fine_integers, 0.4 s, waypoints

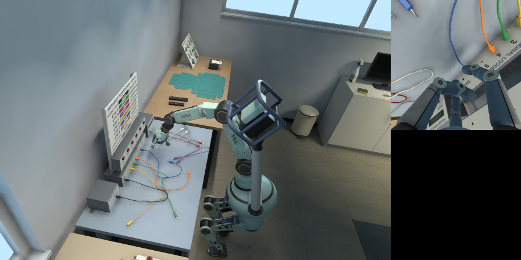R 565 -69 91, 39 5 -92, 90 17 39, 32, tips 0 27 108, 19 12 147, -20 11 146. Base. Camera 212 1174 1236, 6 -79 -61, -98 -16 10
56455,-6938,9132,18201,21789,4281,3197,0,2674,10751,1937,1154,14659,-1975,1112,14633,0,0,0

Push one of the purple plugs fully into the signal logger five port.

46720,-6105,9424,13288,26197,4868,3168,0,2680,10746,1929,1105,14661,-1983,1097,14633,4,0,0
